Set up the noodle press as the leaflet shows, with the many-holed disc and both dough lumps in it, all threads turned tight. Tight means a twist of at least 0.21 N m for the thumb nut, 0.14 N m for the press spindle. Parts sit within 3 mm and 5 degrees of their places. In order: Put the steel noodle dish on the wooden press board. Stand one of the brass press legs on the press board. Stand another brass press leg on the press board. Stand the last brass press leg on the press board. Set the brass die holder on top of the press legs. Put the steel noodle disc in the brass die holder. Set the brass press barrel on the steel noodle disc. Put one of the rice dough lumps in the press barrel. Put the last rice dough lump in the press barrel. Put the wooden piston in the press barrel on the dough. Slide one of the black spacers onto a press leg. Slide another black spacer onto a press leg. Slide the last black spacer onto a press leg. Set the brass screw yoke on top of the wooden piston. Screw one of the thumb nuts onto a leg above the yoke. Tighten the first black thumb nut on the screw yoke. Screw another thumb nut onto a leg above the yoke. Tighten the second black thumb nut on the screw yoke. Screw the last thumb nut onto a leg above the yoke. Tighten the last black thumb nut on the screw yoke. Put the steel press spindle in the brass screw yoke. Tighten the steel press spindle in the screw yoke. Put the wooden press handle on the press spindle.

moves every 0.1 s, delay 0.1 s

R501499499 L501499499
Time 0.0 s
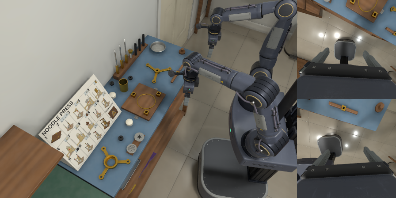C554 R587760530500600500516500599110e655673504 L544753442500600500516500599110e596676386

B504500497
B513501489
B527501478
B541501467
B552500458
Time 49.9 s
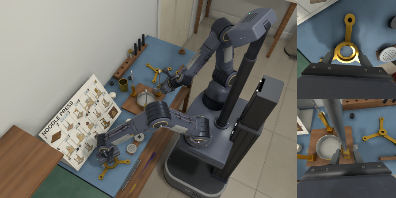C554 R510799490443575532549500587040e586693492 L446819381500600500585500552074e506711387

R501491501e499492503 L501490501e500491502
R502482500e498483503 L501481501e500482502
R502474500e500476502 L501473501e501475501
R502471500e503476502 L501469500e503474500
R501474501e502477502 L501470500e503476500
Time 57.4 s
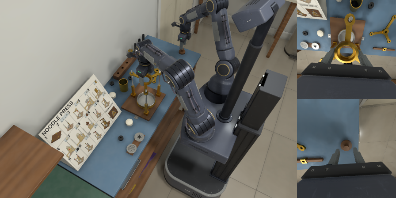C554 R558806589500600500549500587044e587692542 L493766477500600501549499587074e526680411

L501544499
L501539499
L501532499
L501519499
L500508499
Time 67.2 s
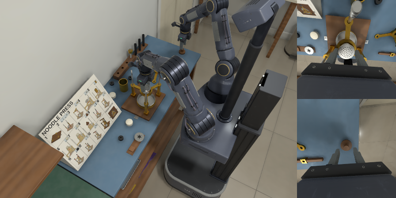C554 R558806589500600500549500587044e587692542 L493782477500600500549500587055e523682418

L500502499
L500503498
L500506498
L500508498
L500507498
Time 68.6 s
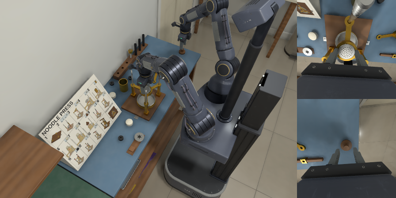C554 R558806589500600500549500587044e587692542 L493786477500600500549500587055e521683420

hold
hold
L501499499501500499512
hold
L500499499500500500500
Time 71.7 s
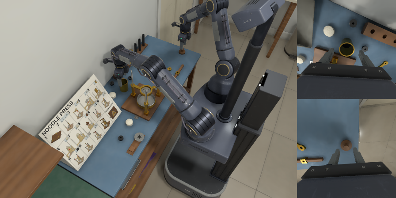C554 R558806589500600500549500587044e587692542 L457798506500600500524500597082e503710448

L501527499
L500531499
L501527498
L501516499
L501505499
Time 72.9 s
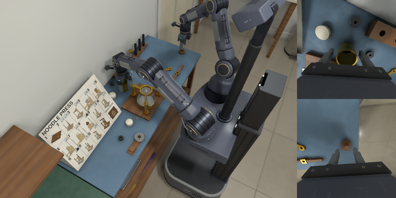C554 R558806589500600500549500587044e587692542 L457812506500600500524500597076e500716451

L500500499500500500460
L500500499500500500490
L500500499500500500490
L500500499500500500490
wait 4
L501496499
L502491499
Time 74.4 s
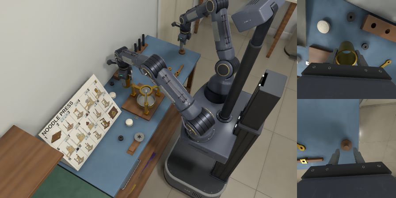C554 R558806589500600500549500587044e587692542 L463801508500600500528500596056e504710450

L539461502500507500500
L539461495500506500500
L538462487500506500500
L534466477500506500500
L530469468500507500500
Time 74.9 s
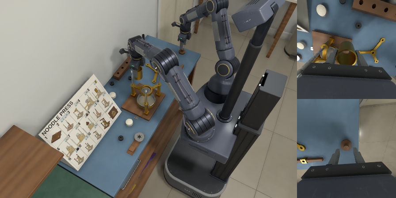C554 R558806589500600500549500587044e587692542 L482782506500600500538500592056e516695443

L524476459500506500500
L519484453500506499500
L512493452499505499500
L507499456499503500500
L503502468500502500500
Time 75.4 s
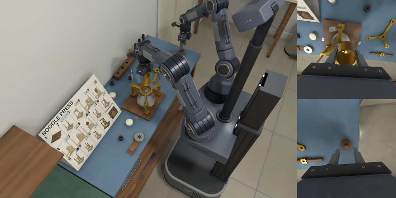C554 R558806589500600500549500587044e587692542 L492773484500600500547500588056e524682422

L501502479
L500500489
L500499496
hold
hold
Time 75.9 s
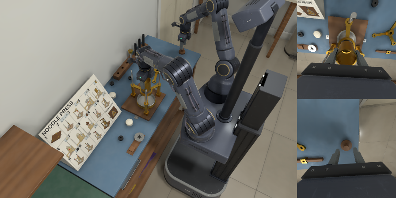C554 R558806589500600500549500587044e587692542 L493774477500600500549500587056e525680415

L501501499
L501504499
L501507498
L500508499
L500509499
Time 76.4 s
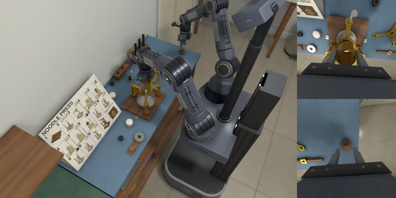C554 R558806589500600500549500587044e587692542 L493777477500600500549500587056e525681416

L501508499
L501506499
L501503499
hold
hold
L500501498500500500520
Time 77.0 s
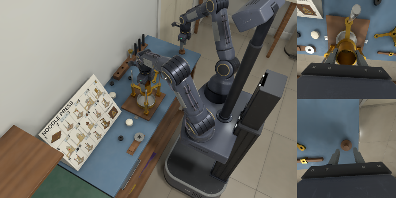C554 R558806589500600500549500587044e587692542 L493780477500600500549500587056e524681417

hold
hold
hold
hold
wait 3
L501494499
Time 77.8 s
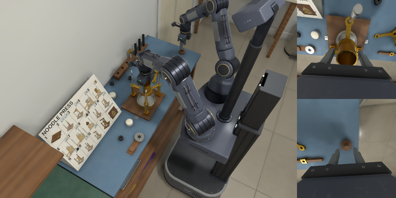C554 R558806589500600500549500587044e587692542 L493781477500600500549500587076e524681418

L501488499
L500479499
L498471499500500500482
L493462497500498500500
L488459494500496500500
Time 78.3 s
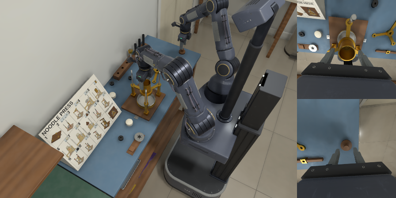C554 R558806589500600500549500587044e587692542 L492771477500600500548500588076e526680415

L480464487500493500500
L473474479500490500500
L470491470500487500500
L471507464500485500500
L478522461500485500500
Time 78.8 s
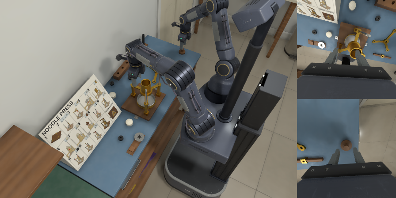C554 R558806589500600500549500587044e587692542 L480759468500600500533500594058e527679409

L484531461500486500500
L488536462500487501500
L489539463500487501500
L490543467500489500500
L491545472500491500500
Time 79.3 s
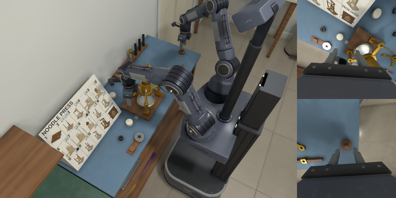C554 R558806589500600500549500587044e587692542 L472777449500600500509500600058e525680404

L493548481500493500500
L496550487500495500500
L497548492
L498544494500499501500
L499532496500499501500
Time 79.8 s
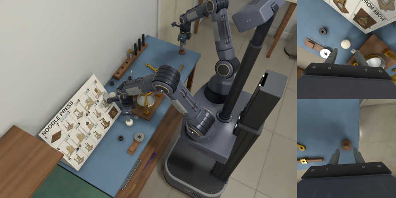C554 R558806589500600500549500587044e587692542 L468802441501600500500500600058e514686409

L500520497
L500508499
hold
hold
hold
hold
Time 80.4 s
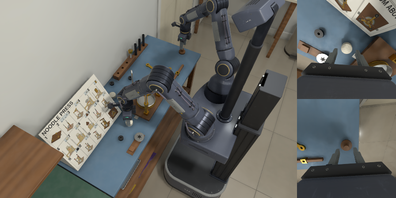C554 R558806589500600500549500587044e587692542 L468809440500600500499500600058e509689413

hold
L501504499
L501510499500500500497
L500517499
L500519500500499500500
L500515500
L501509499
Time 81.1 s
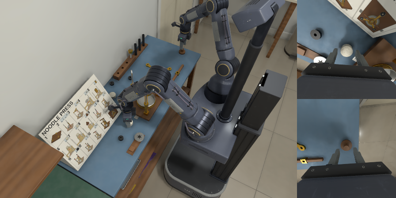C554 R558806589500600500549500587044e587692542 L468815440500600500499500600058e505692415

hold
L501500499500500500497
hold
L500499500500500500497
hold
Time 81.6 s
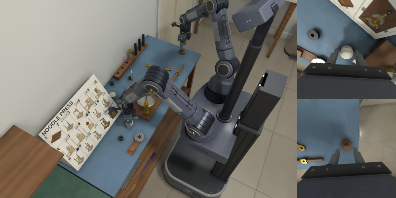C554 R558806589500600500549500587044e587692542 L468817440500600500498500600052e504693416

L501500499500500500497
L501500499
L501500499500500500497
hold
L500499499501500500497
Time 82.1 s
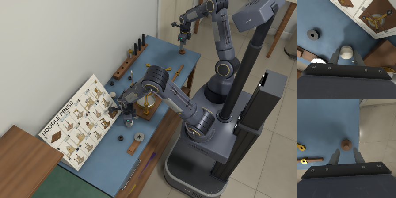C554 R558806589500600500549500587044e587692542 L468818440500600500498500600043e504694416

hold
hold
hold
L501499500500500500497
L501499500500500500496
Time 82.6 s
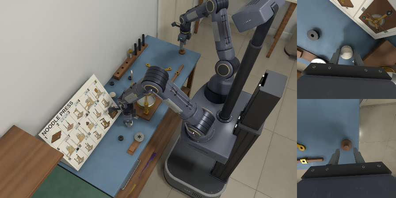C554 R558806589500600500549500587044e587692542 L468818440500600500498500600040e504694416

hold
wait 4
L500500499500500501497
L500500499500500501496
L501499499500500500509
hold
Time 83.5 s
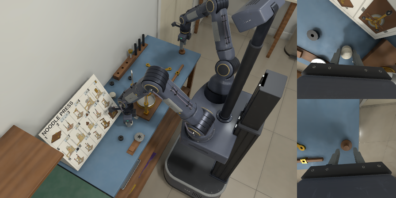C554 R558806589500600500549500587044e587692542 L468818440500600500498500600037e504693416

hold
L500500500500500500497
hold
hold
L501499499500500500509
hold
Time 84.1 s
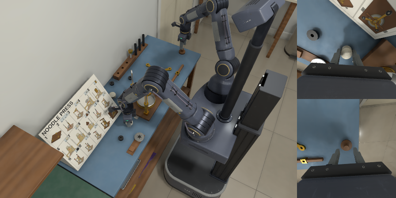C554 R558806589500600500549500587044e587692542 L468818440500600500498500600036e504694416

L501499499500500500497
L501497499
L501494499
L501485500
L501474501500501500500
L502462503500502500500
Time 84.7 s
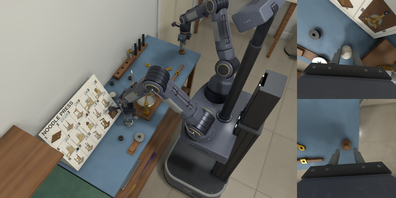C554 R558806589500600500549500587044e587692542 L468815440500600500498500600034e506692415

L504453504500502500500
L507448508500504500500
L510449514500506500500
L514452520500508500500
L518455526500511500500
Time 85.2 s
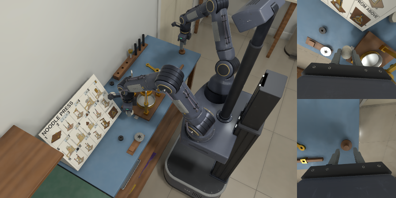C554 R558806589500600500549500587044e587692542 L471792444500600500504500600034e519683407

L522457531500513500500
L523459532500513500500
L524462534500514500500
L524468535500515500500
L525477536500515499500
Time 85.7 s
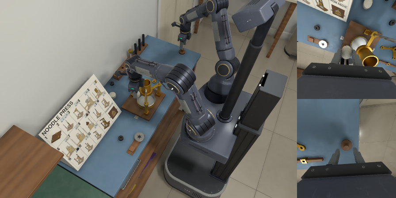C554 R558806589500600500549500587044e587692542 L481770460500600500526500597034e527679405

L524488535500514499500
L521496530500512500500
L514501520501509500500
L508503510501505500500
L504502504
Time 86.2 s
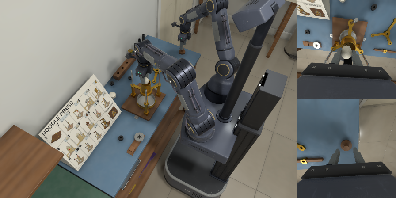C554 R558806589500600500549500587044e587692542 L492764476500600500547500588034e528679411

hold
hold
hold
L500502498
L500506498
L501509498
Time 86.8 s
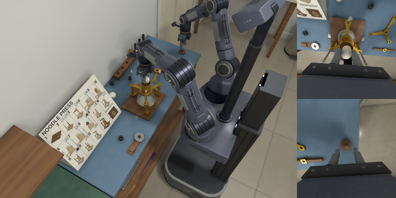C554 R558806589500600500549500587044e587692542 L493765477500600500549500587034e527679412

L501511499
L500508499
L500506499
hold
hold
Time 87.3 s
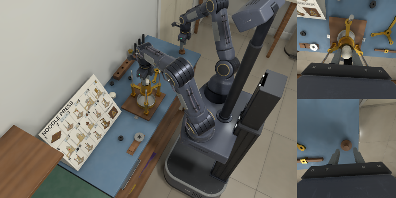C554 R558806589500600500549500587044e587692542 L493770477500600500549500587034e527680413

hold
L501499499500500500520
hold
hold
hold
L500500498
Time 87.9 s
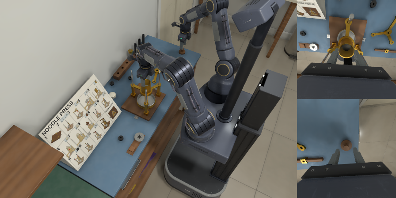C554 R558806589500600500549500587044e587692542 L493770477500600500548500587054e527680413

hold
hold
hold
L500495499
L499489500
L494482505
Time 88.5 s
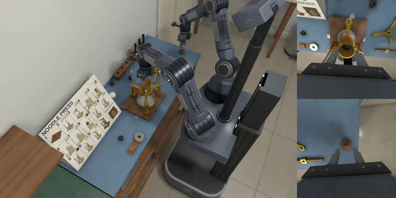C554 R558806589500600500549500587044e587692542 L493770477500600500548500587054e527680413

L486477510
L474477516
L465481520500500500504
L460492520
L459505517
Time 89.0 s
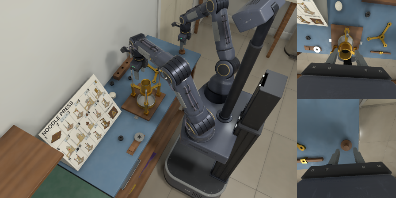C554 R558806589500600500549500587044e587692542 L483759484500600500549500587054e523682419

L460521512
L462533508
L463540503
L464542499
L465544497
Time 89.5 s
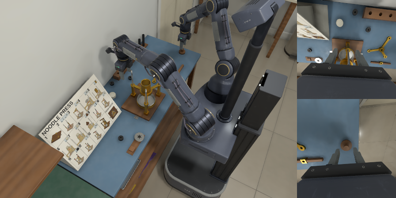C554 R558806589500600500549500587044e587692542 L463771490501600499549500587058e511693431

L466545496
L469546497
L472547498
L477546500
L482541500
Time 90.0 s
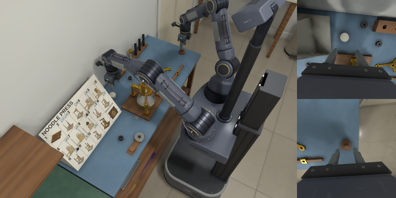C554 R558806589500600500549500587044e587692542 L444797489501600500549500587058e496712440

L489529501
L493519500
L497509500
hold
hold
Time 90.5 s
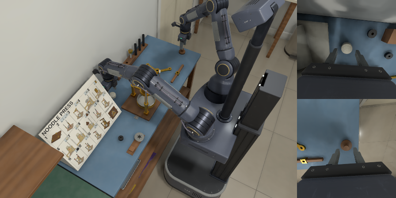C554 R558806589500600500549500587044e587692542 L439809490500600500549500587058e493718442

hold
L501504499
L501509499500501500497
L501516499
L501518499
L501515499501500500497
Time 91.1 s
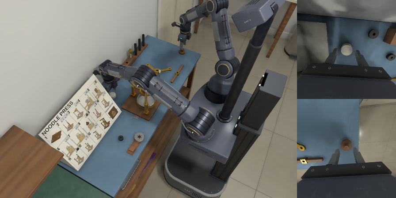C554 R558806589500600500549500587044e587692542 L440813490500600500549500587055e492720442

L501509499
L501503499500500500497
hold
hold
L500499499500500500497
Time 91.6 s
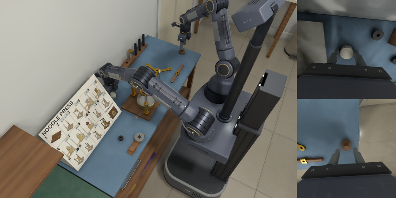C554 R558806589500600500549500587044e587692542 L440817490500600500549500587049e491722443

hold
L501499499500500500497
L501499499
L501499499500500500497
hold
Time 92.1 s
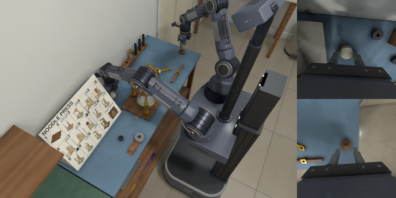C554 R558806589500600500549500587044e587692542 L440817490500600500549500587043e491722443

hold
hold
L500499499501500501497
L500499499501500501496
L500499499500500500500
hold
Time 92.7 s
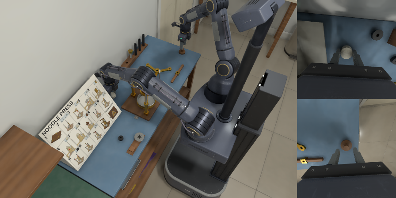C554 R558806589500600500549500587044e587692542 L440817490500600500549500587038e491722443

hold
hold
L501499499500500500497
L501499499500500500496
L501499499500500500509
L500499499500500500497
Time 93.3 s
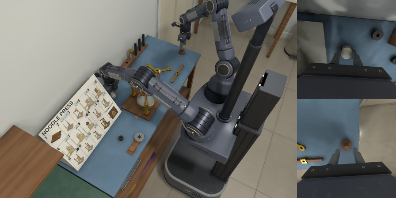C554 R558806589500600500549500587044e587692542 L440817490500600500549500587035e491722443

hold
hold
L501500499501500500509
L501500499501500500497
L501500499500500500496
L501500499500500500509
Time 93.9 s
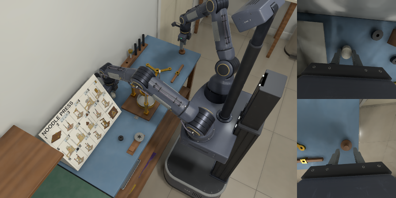C554 R558806589500600500549500587044e587692542 L440817490500600500549500587034e491722443

hold
hold
L501495499500500500497
L501490499500500500496
L502479499500500500509
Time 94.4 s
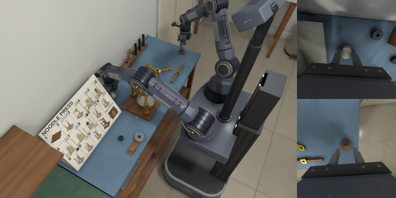C554 R558806589500600500549500587044e587692542 L440817490500600500549500587033e491722443

L504469498
L508457497
L512451495500500500497
L517449494
L522451491
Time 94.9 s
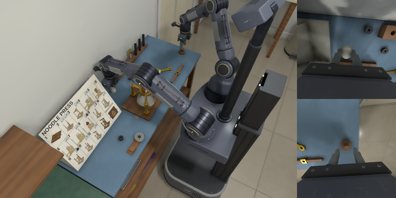C554 R558806589500600500549500587044e587692542 L443800489500600500549500587033e496711439

L528454487500500500509
L532458482
L535463477500500500497
L537465473
L540470474
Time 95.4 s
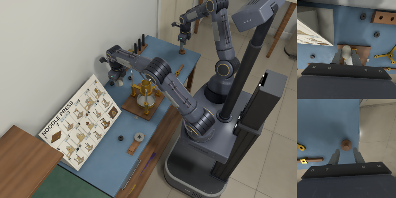C554 R558806589500600500549500587044e587692542 L459776481499600501549500587033e511690424

L543473478499500499509
L546478488
L548482497500500499497
L548489504500500500496
L542495508500500500509
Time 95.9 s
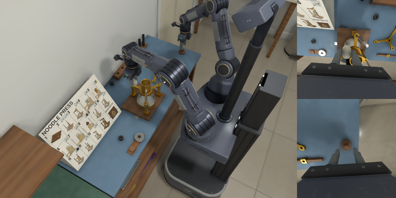C554 R558806589500600500549500587044e587692542 L479765474500600500549500587032e523681413

L531501508
L520503506
L510502502
hold
hold
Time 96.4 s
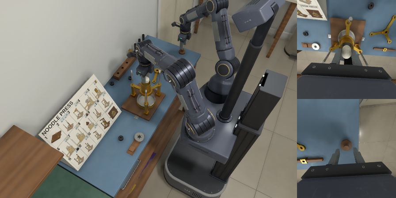C554 R558806589500600500549500587044e587692542 L493765477500600500549500587032e528679412

hold
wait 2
R500504499 L500503499
R501509499 L500506499
R501516498 L500510499
R501519498 L501510499
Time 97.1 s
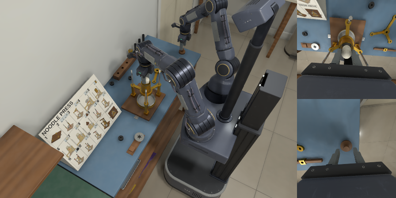C554 R558809589500600500549500587044e586693543 L493766477500600500549500587032e527679412

R501516498 L501509499
R501509499 L500506499
hold
R500500499
L501499499
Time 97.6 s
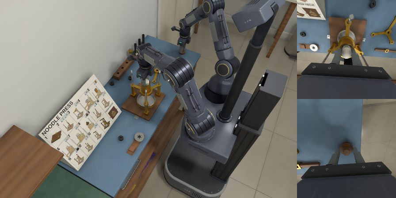C554 R558815589500600500549500587044e584696546 L493770477500600500549500587032e526680413

R500499499500500501460
R500499499500500501460
R501499499500500500460
hold
R501499499500499500465
hold
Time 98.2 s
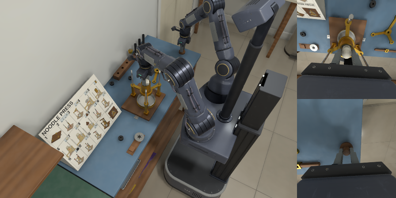C554 R558815589500600500549500587021e584696546 L493770477500600500549500587032e526680413

R500499499500500500500
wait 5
L501500499500500500522
hold
hold
L500499499
